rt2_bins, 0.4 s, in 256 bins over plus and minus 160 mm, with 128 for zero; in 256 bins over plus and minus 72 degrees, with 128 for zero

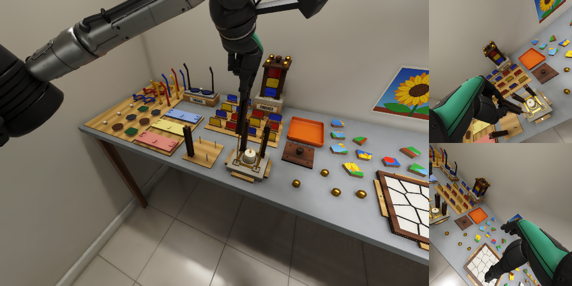R 408 -364 418, 1 0 -100, 100 -1 1, 96, tips 15 -12 123, 21 106 124, 4 106 125, -13 107 122, -28 104 102. L 541 1 277, -1 3 -100, -96 28 2, 4, tips 15 -33 124, 16 -60 125, 6 -45 62, -10 -43 55, -22 -42 51. Base. Head 9 33. Camera 161 13 461, 72 13 -68, 15 -99 -3

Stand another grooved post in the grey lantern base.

0 128 128 128 128 128 128 0 128 128 128 128 128 128 128 128 128 128 128 128 128 128 128 126 131 87 125 126 130 255 128 128 128 128 128 128 128 128 128 128 128 128 128 128 128 128 128 128 128 128
